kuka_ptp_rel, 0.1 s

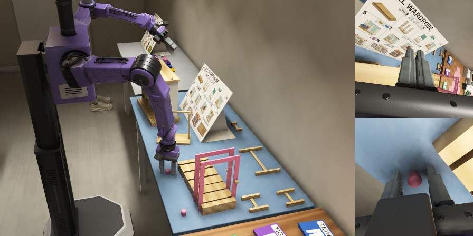R joints 109 37 12 106 -82 -27 3, 399 -321 16, 0 0 -100, 87 -49 0, 42. L joints 149 72 28 113 -56 -32 -128, 574 267 384, 63 -50 -60, 9 -72 69, 4. Torso joints 828. Base. Camera 125 -1505 962, 22 84 -49, 97 -25 1

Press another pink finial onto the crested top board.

R: GRIP(2.4)
L: GRIP(7.2)
